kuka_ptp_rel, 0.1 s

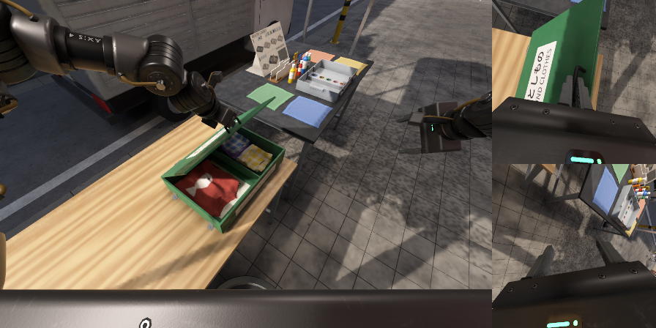R joints 124 75 -114 127 -70 -17 46, 508 -450 1180, 60 -3 -80, 80 7 60, 79. L joints 111 21 -116 106 -42 -13 -44, 611 53 1144, 48 -37 -80, -61 -79 0, 8. Torso joints 851. Base. Head 0 52. Camera 124 1 1540, 62 0 -79, 0 -100 0

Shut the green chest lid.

L: PTP_REL {A1 -0.93, A2 -0.97, A3 -0.04, A4 0.50, A5 -0.04, A6 -1.60, A7 0.87}
L: GRIP(0.0)
